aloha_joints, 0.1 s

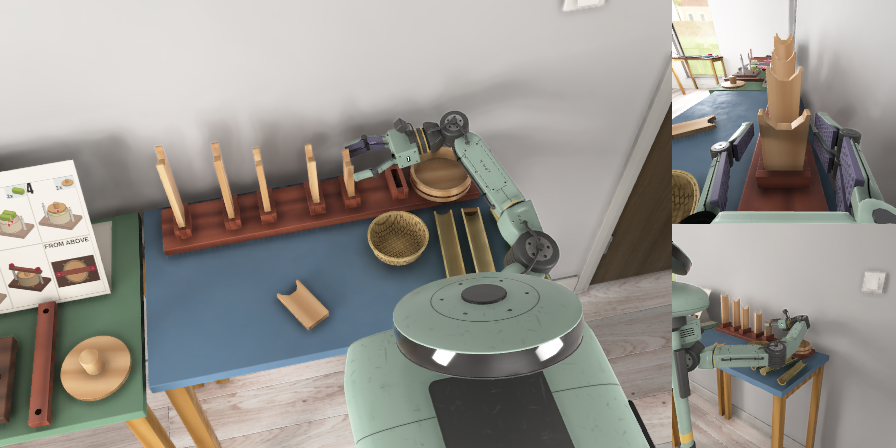R joints 53 89 -78 70 -21 77 -76, 821 39 140, 0 98 -22, 100 0 0, 75. Torso joints 618. Base. Camera -281 249 1341, 61 -8 -79, -19 -98 -5
[0.923, 1.549, -1.363, 1.219, -0.369, 1.337, -1.322, 0.62, 0.618, 0.000, 0.000, 0.000]

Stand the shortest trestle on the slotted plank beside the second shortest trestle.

[0.924, 1.549, -1.362, 1.216, -0.369, 1.341, -1.324, 0.62, 0.618, 0.000, 0.000, 0.000]
